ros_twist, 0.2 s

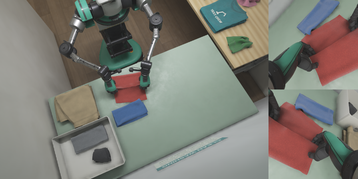R 632 -201 30, -23 19 -95, 95 -18 -27, 36, tips 15 22 124, 21 73 125, 4 73 126, -13 73 122, -28 75 110. L 682 -12 29, -30 -7 -95, -93 26 27, 34, tips 15 -22 124, 21 -72 125, 4 -72 125, -13 -72 122, -28 -74 109. Base. Camera 1047 -191 1206, -27 9 -96, 39 92 -2

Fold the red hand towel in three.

right_twist: {linear: {x: 0.025, y: -0.006, z: 0.006}, angular: {x: -0.05, y: -0.11, z: 0.06}}
right_gripper: {position: 0.041}
right_thumb: {thumb_x: 0.000, thumb_y: -0.006, thumb_z: 0.000}
right_index: {index_x: 0.000, index_y: 0.007, index_z: 0.000}
right_middle: {middle_x: 0.000, middle_y: 0.008, middle_z: 0.000}
right_ring: {ring_x: 0.000, ring_y: 0.007, ring_z: 0.000}
right_little: {little_x: 0.000, little_y: 0.011, little_z: 0.000}
left_twist: {linear: {x: 0.024, y: -0.008, z: 0.006}, angular: {x: 0.00, y: -0.11, z: -0.06}}
left_gripper: {position: 0.040}
left_thumb: {thumb_x: -0.003, thumb_y: 0.005, thumb_z: 0.000}
left_index: {index_x: 0.000, index_y: 0.000, index_z: 0.000}
left_middle: {middle_x: 0.000, middle_y: -0.005, middle_z: 0.000}
left_ring: {ring_x: 0.000, ring_y: -0.006, ring_z: 0.000}
left_little: {little_x: 0.000, little_y: -0.008, little_z: 0.000}
cmd_vel: {linear: {x: 0.000, y: 0.000}, angular: {z: 0.00}}
